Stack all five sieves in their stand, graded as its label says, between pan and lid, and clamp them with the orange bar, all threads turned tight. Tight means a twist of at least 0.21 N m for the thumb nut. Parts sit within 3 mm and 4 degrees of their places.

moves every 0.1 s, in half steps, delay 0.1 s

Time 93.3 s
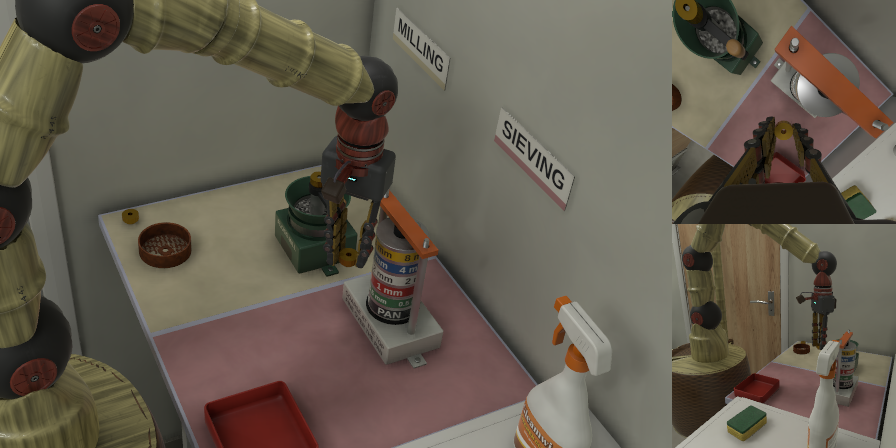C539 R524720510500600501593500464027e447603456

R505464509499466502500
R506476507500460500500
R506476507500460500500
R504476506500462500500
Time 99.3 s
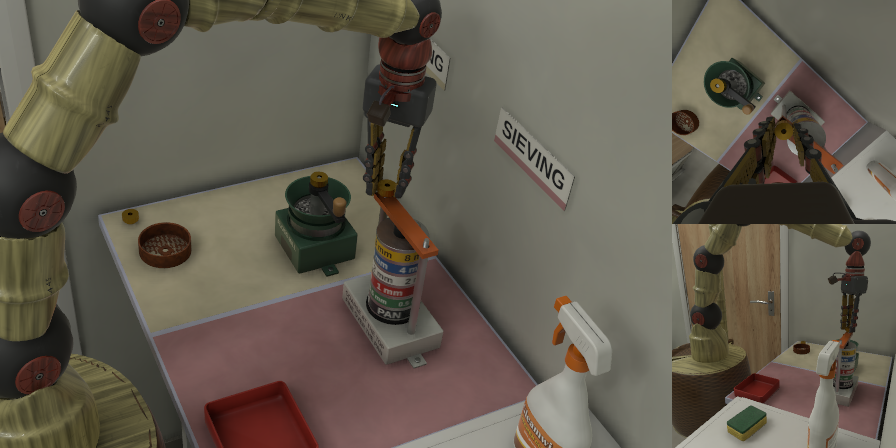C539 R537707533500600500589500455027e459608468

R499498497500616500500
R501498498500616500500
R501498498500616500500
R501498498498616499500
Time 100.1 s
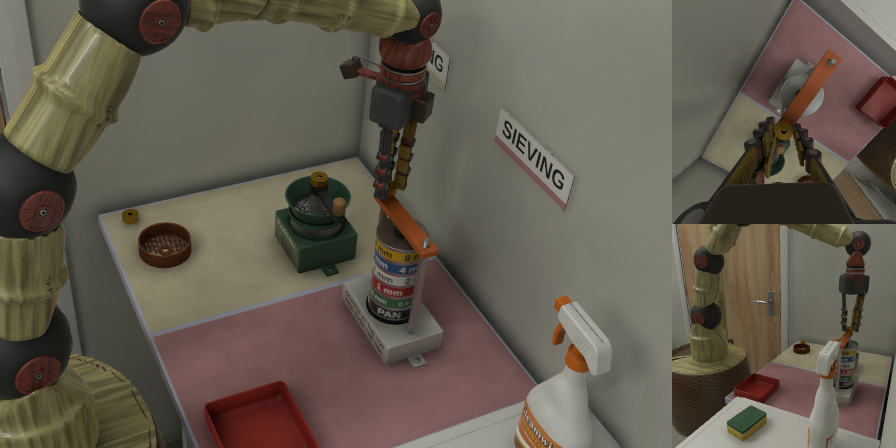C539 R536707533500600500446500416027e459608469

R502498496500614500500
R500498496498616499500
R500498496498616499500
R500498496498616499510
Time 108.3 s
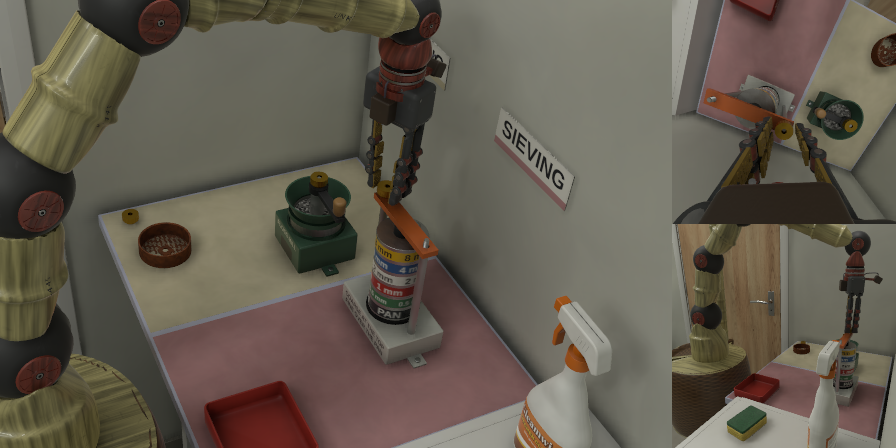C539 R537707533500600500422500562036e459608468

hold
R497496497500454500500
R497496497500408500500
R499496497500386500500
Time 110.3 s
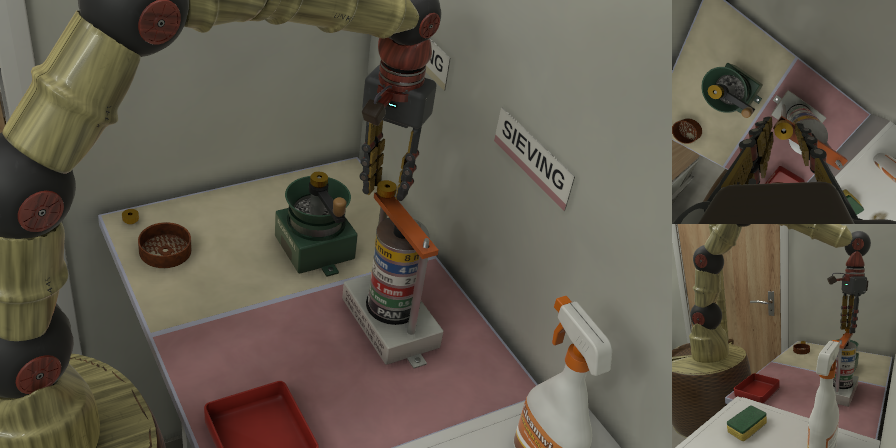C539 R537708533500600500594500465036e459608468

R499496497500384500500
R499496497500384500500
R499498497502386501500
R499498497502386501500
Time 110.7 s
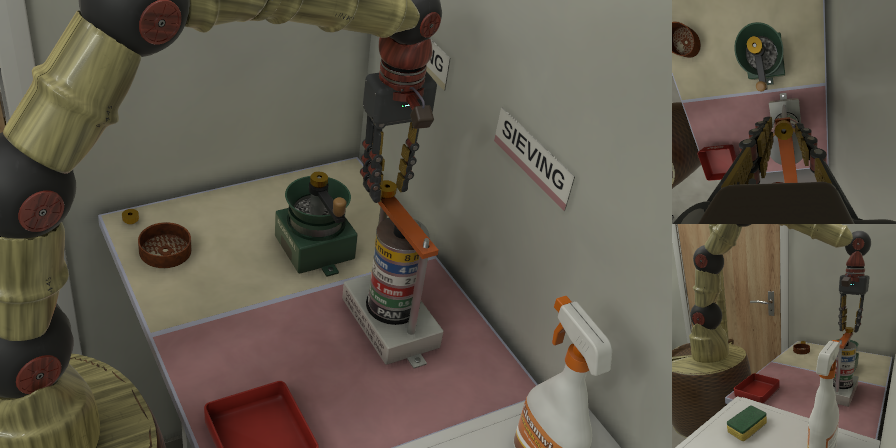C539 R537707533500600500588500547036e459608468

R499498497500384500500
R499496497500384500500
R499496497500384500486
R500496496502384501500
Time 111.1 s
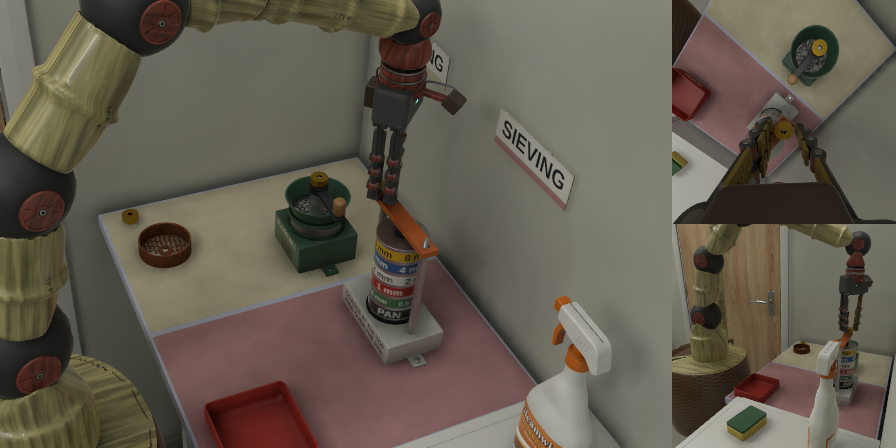C539 R537707533500600500525500597036e459608469

R500498496502392501500
R500496496502432501500
R499496497500474500500
hold
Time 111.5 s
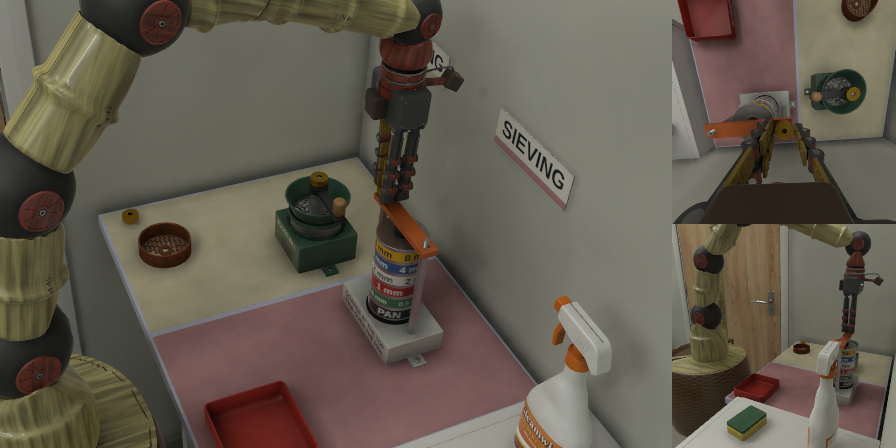C539 R537708533500600500456500590030e459608468

hold
hold
hold
R500496496500546500500
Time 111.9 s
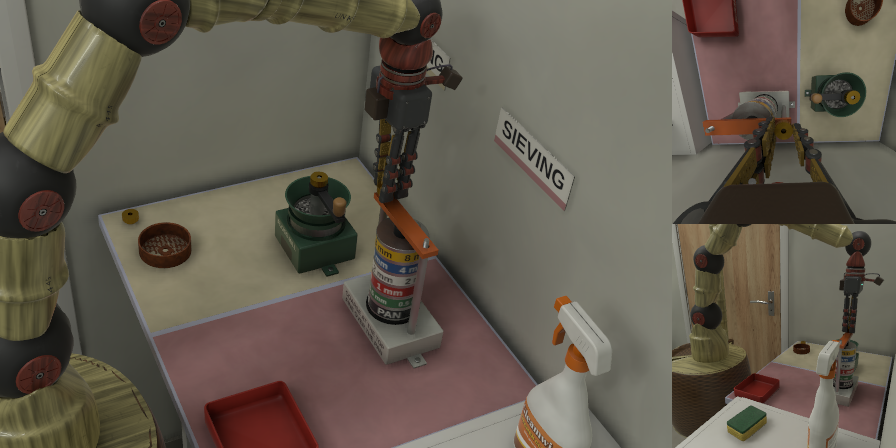C539 R537708533500600500454500589027e459608468

R500496496500594500500
R500496496498614499500
R498496495498616499500
R497496497498616499500
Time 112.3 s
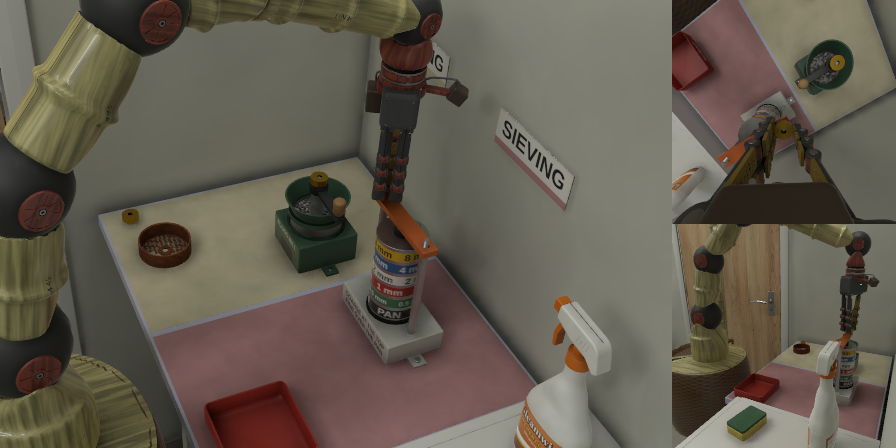C539 R537708533500600500515500599027e459608468

R497496497500616500500
R499496497500616500500
R499496497500616500500
R499496497500616500500
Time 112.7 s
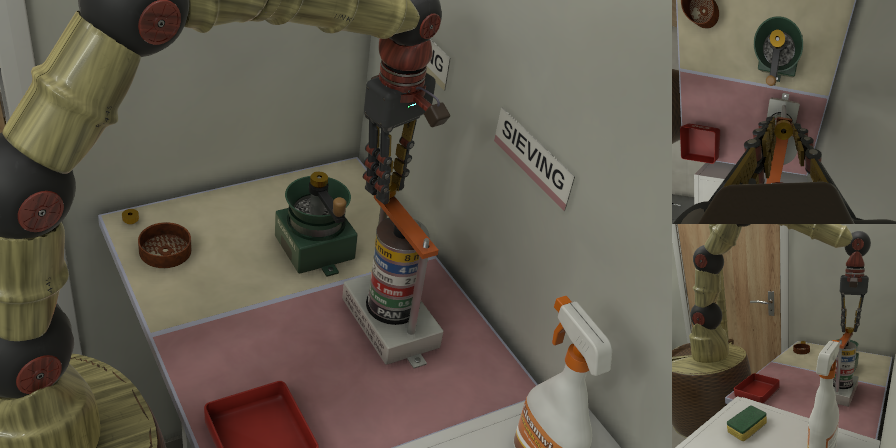C539 R537708533500600500584500555027e458608468

R499496497500616500500
R499496497500616500500
R499496497500616500500
R499496497500616500500
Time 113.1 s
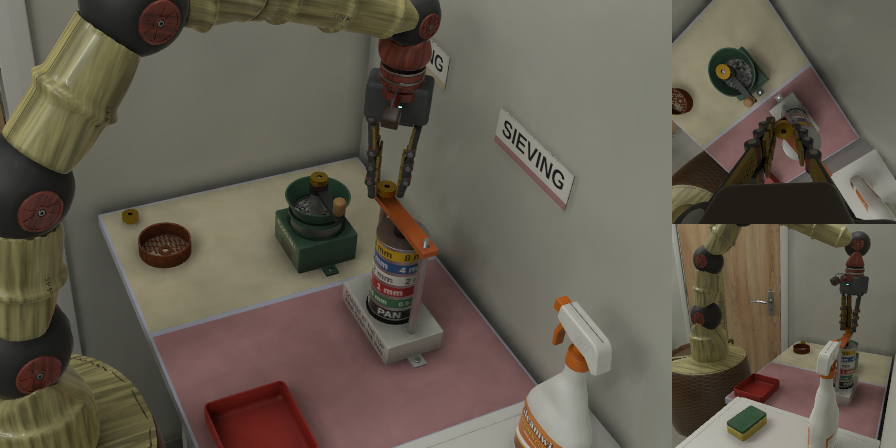C539 R537708533500600500597500474027e458608468

R499496497500616500500
R501496498500616500500
R501496498500616500500
R501496498500616500500
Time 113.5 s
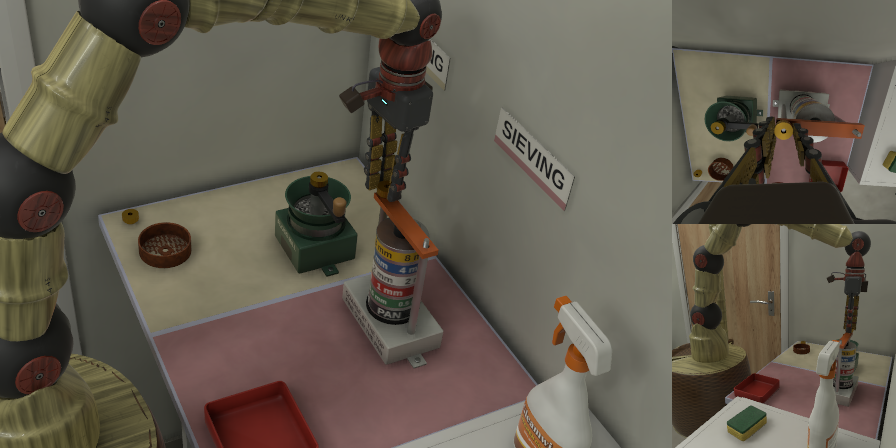C539 R536708533499600500545500411027e459608468

R501496498499614497500
R501496498499614497500
R501496498501616498500
R501496498500616500500
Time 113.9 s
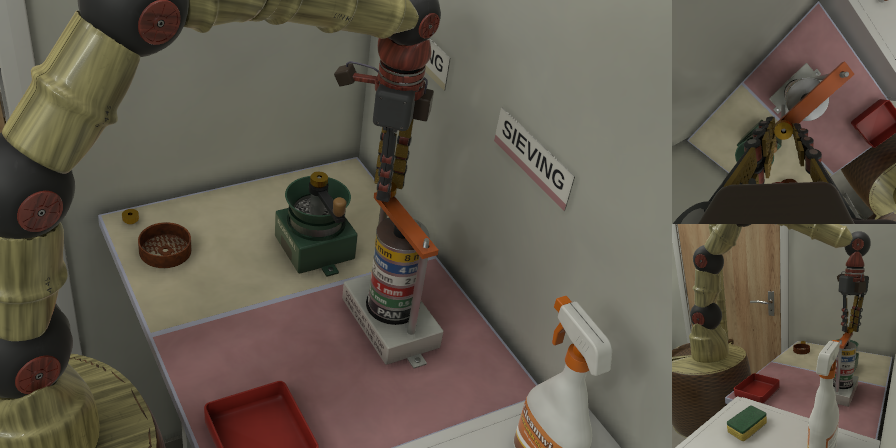C539 R536708533500600500465500406027e459608469

R502496496500616500500
R502496496501616498500
R502496496499616497500
R502496496498616499500
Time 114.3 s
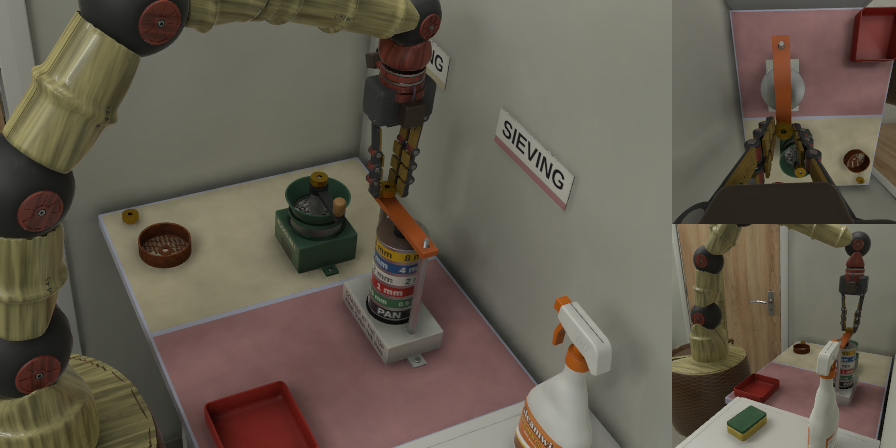C539 R536708533500600500407500464027e459608468

R502496496500616500510
R500496496501616498509
R500496496499608497500
R500496496498570499500
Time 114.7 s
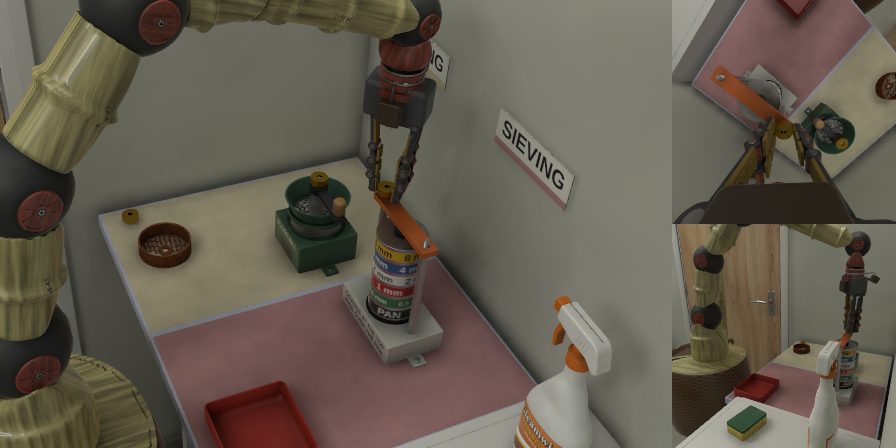C539 R537708533500600500410500544028e459608468

hold
R499498497500504500500
hold
hold
hold
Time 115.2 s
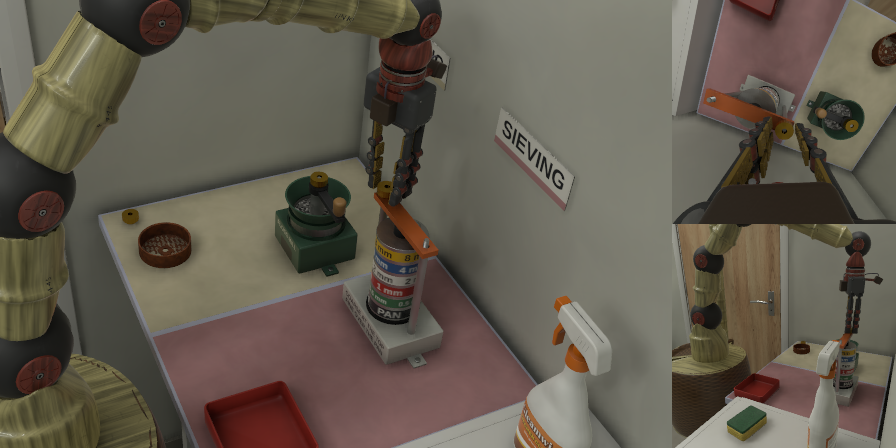C539 R537708533500600500422500562036e459608469

R499496497500454500500
R499496497502406501500
R499496497502386501500
R500498496500386500500
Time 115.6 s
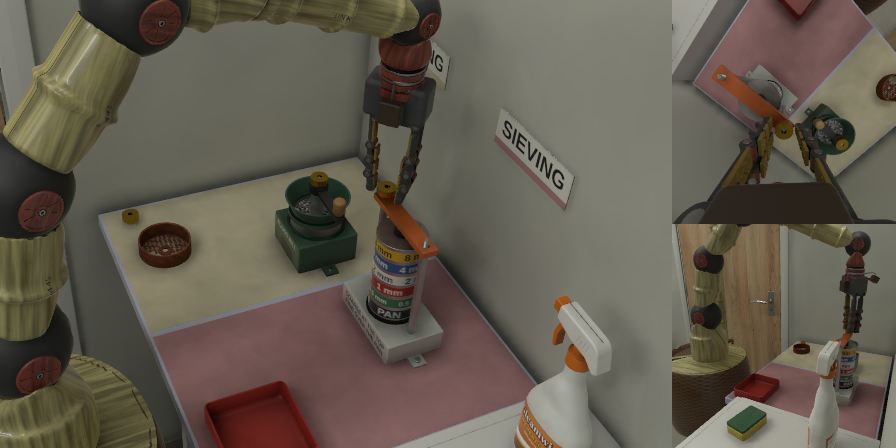C539 R537708533500600500403500524036e459608468

R499498497500384500500
R499498497500384500500
R499496497502384501500
R500496496502384501500
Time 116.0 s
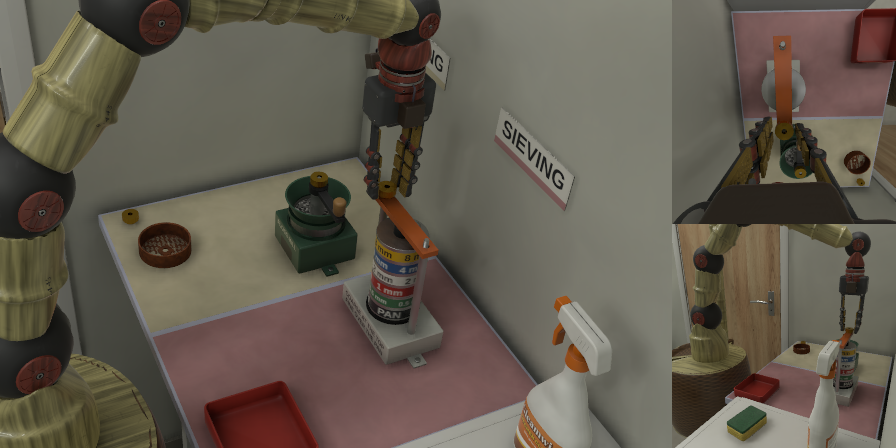C539 R537708533500600500417500444036e459608469

R500496496500384500500
R499496497500384500500
R498496499500384500500
R499496497500384500500
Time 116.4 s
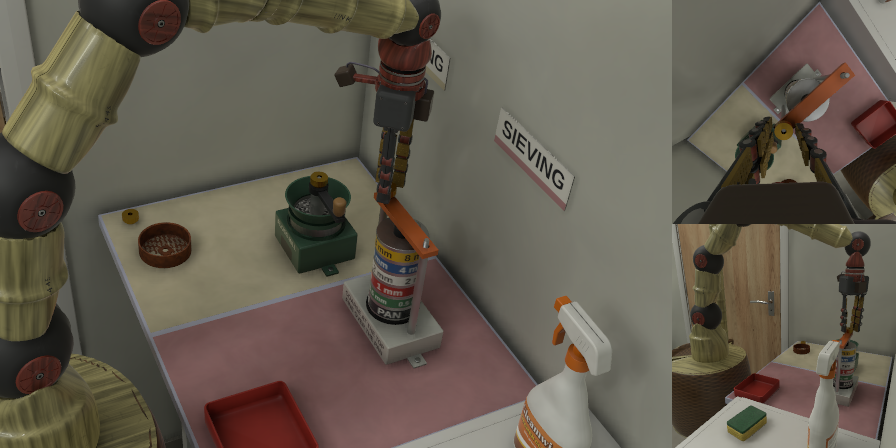C539 R537708533500600500486500401036e459608468

R500496496500384500500
R500496496502386501500
R499498497502386501500
R499498497500384500500
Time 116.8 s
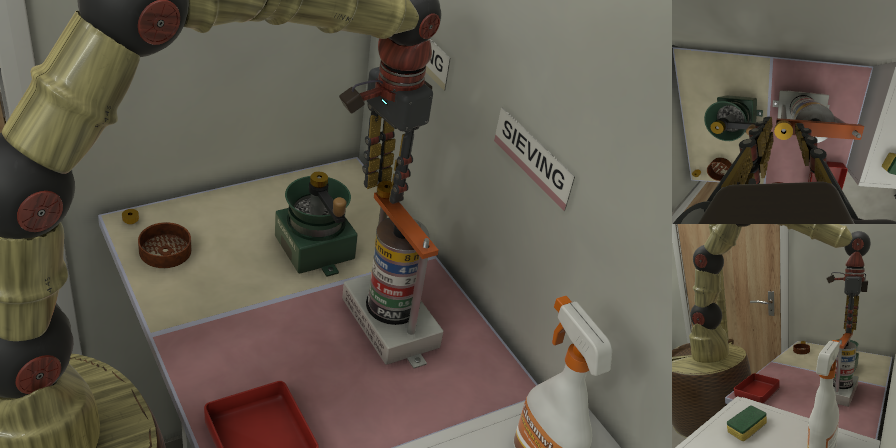C539 R537708533500600501564500423036e458608468

R499496497500384500500
R499496497500384500500
R499496497500384500500
R499498497500384500500
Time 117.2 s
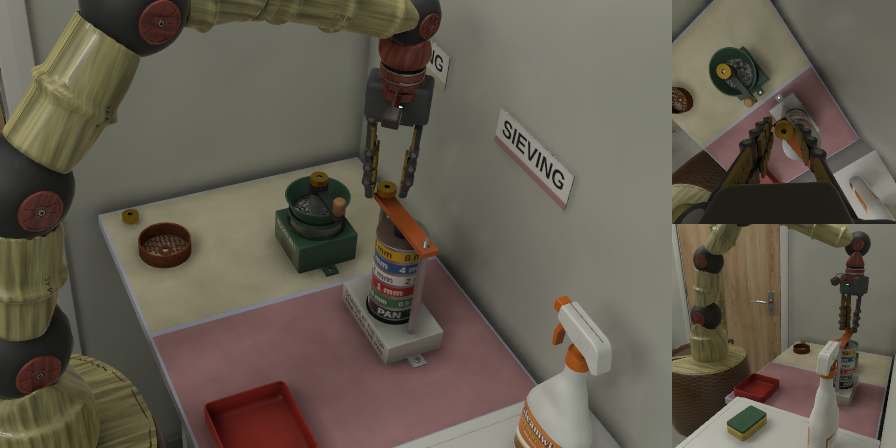C539 R537708533500600500600500496036e459608468

R499496497500384500500
R499498497502384501500
R499496497502384501500
R500496496500386500500
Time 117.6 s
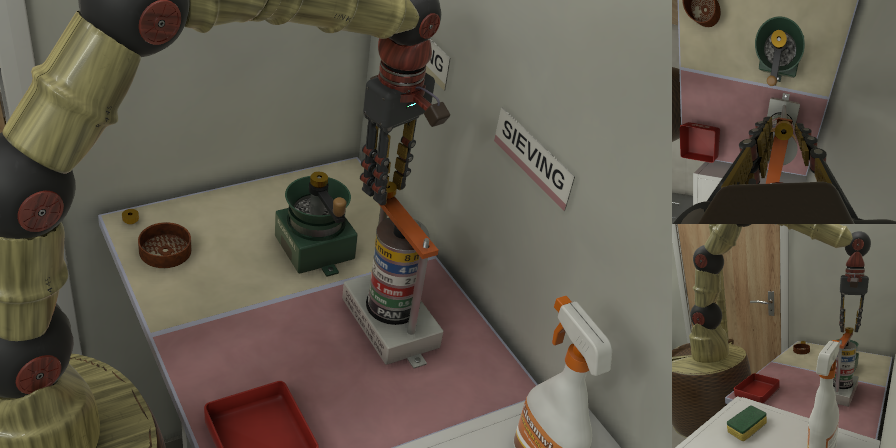C539 R537708533500600500570500572036e459608468

R500496496500386500500
R499498497500384500486
R499498497502384501500
R499496497502392501500
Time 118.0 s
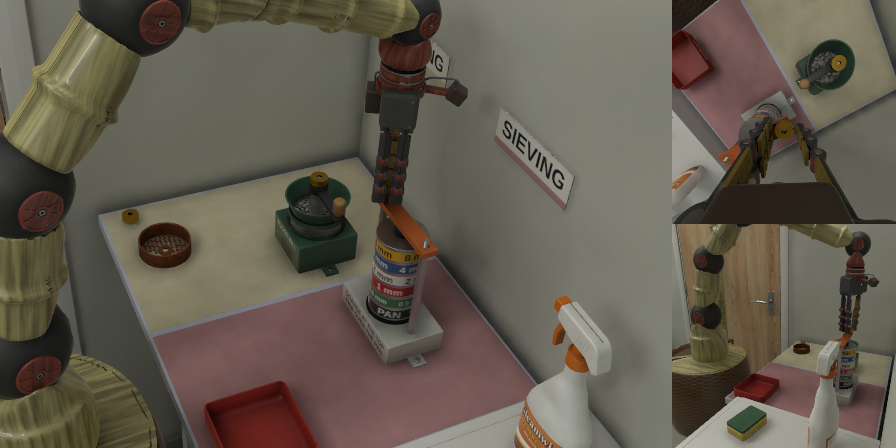C539 R537708533500600500493500600036e459608469

R500496496500430500500
R499496497
R499496497500496500500
hold
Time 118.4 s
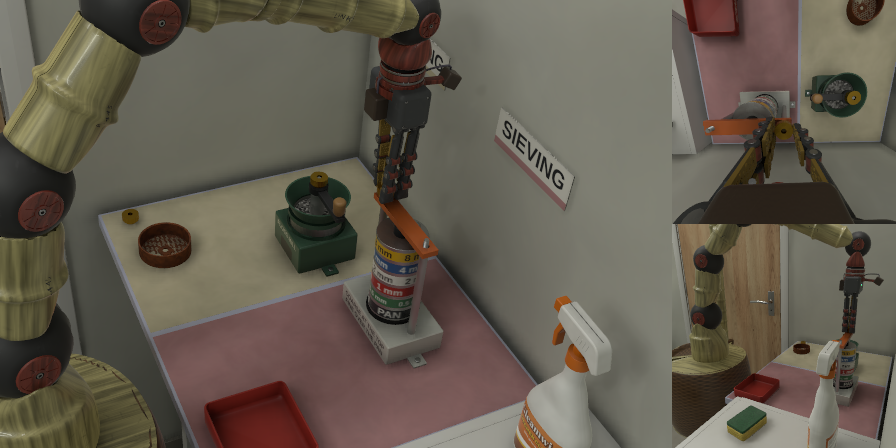C539 R537708533500600500454500589028e459608469

hold
hold
R500496496500548500500
R500498496500594500500
R500498496500614500500
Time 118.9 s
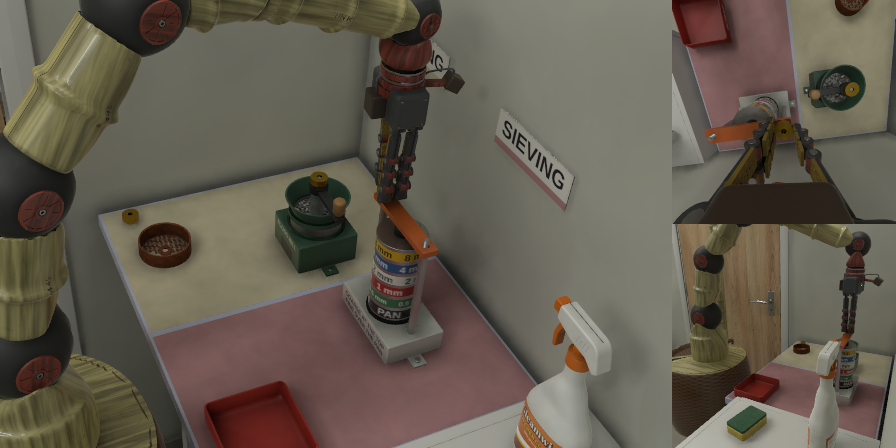C539 R537708533500600500475500597027e459608469

R499498497500614500500
R499498497500616500500
R499496497498616499500
R499496497498616499500
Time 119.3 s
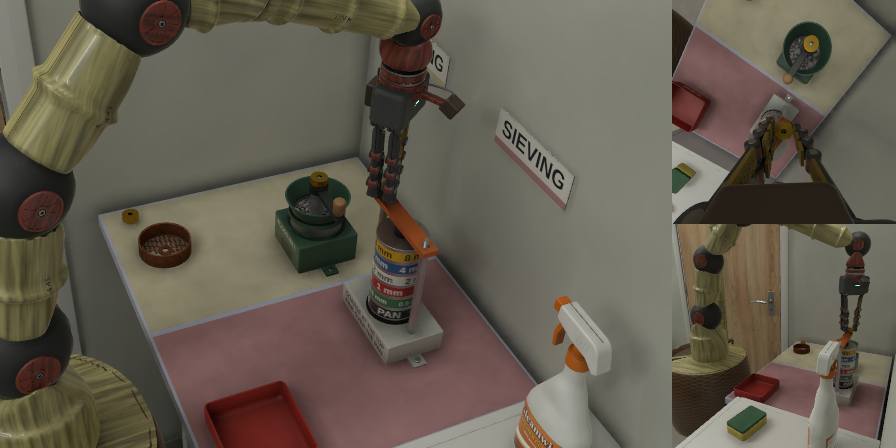C539 R537708533500600500554500584027e459608468

R499496497500616500500
R499498497500616500500
R499498497500616500500
R499498497500616500500
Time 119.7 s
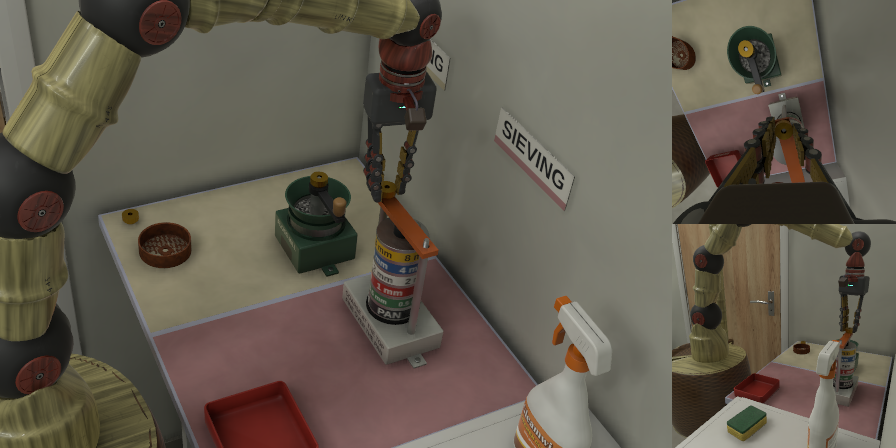C539 R537708533500600500599500516027e459608468

R499498497500616500500
R499498497500616500500
R499498497500616500500
R499498497498616499500
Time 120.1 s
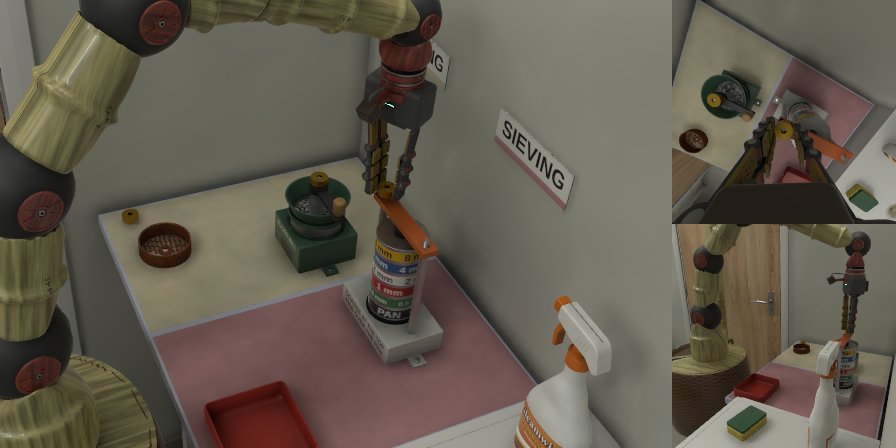C539 R537708533499600500578501437027e459608468

R501498498498616499500
R501498498499616497500
R501498498501616498500
R501498498501614498500
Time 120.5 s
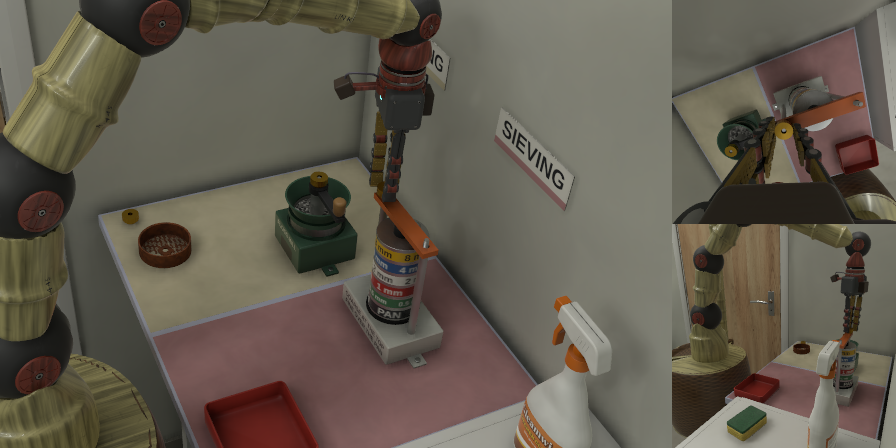C539 R536708533500600500505500400027e459608469

R501498498500616500500
R502498496500616500500
R502498496500616500500
R502498496498616499500
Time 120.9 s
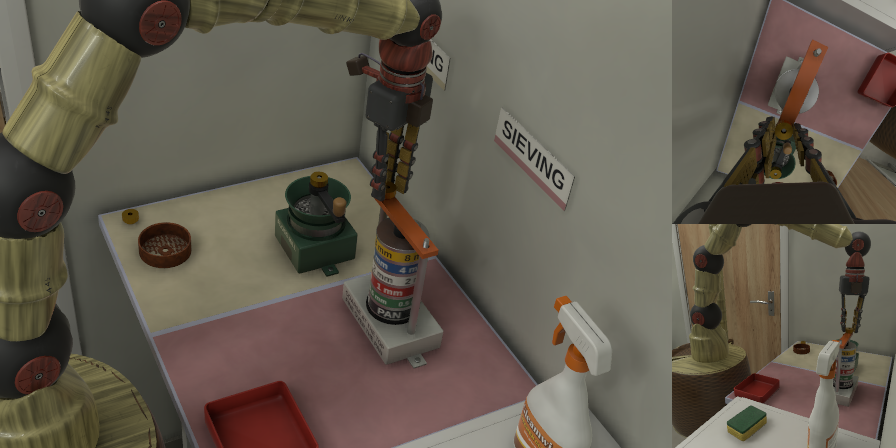C539 R536708533499600500430500429027e459608469

R500498496498616499500
R500498496498616499500
R500498496501616498510
R500498496499616497508
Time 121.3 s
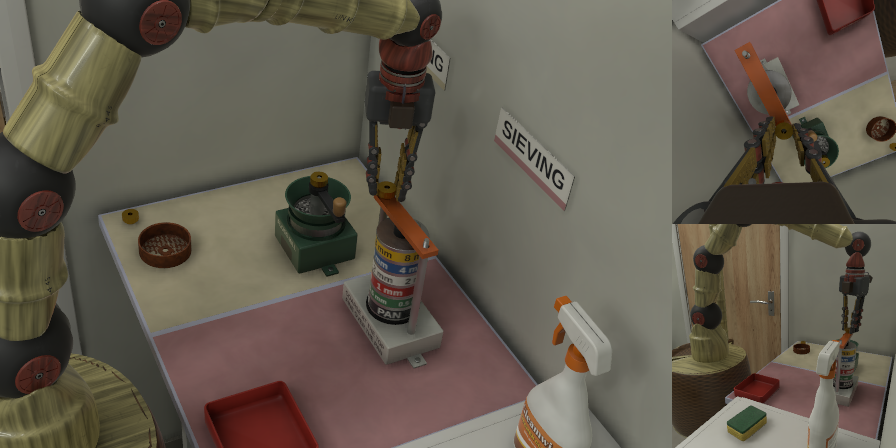C539 R537708533499600500400499505027e459608469

R500498496498608499500
R499496497500568500500
R499496497500526500500
hold
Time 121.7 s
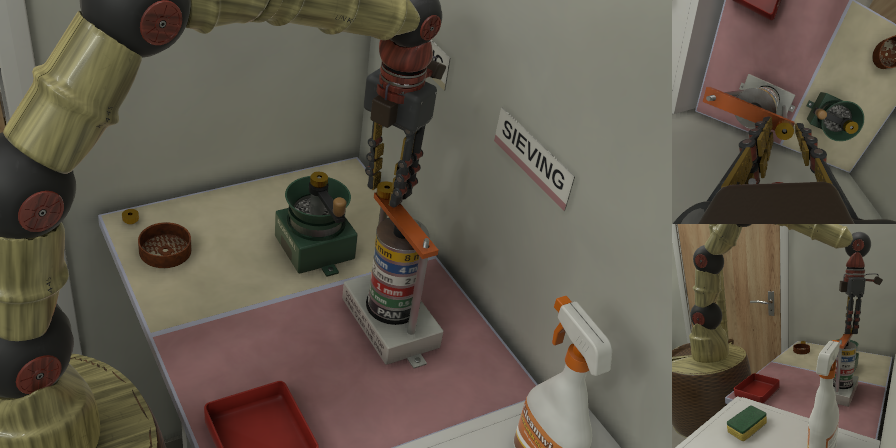C539 R537708533500600500421500562035e459608468

R499496497
hold
hold
hold
R499496497500454500500
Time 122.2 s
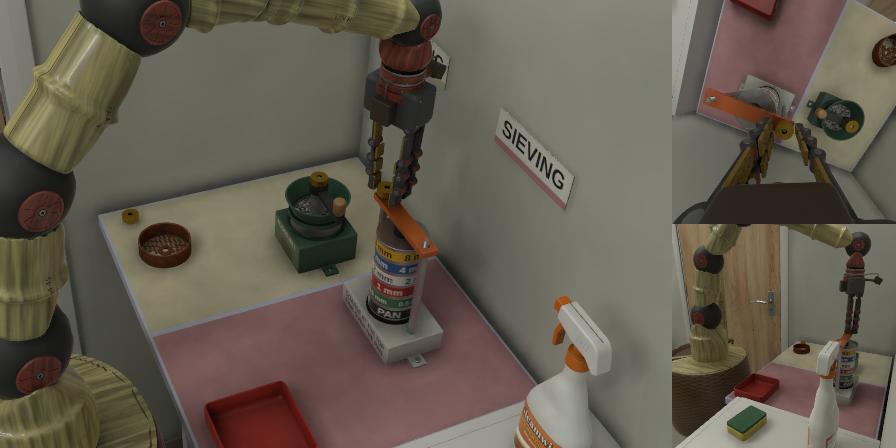C539 R537708533500600500421500562035e459608469

R499496497502408501500
R499498497502386501500
R499498497502384501500
R499496497500384500500
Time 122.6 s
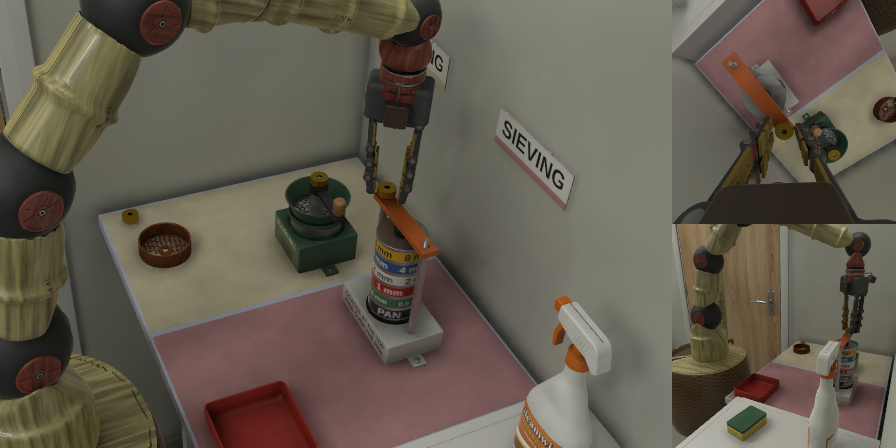C539 R537708533500600500400500504035e459608469

R499496497500384500500
R499496497502384501500
R500498496502384501500
R500496496500386500500
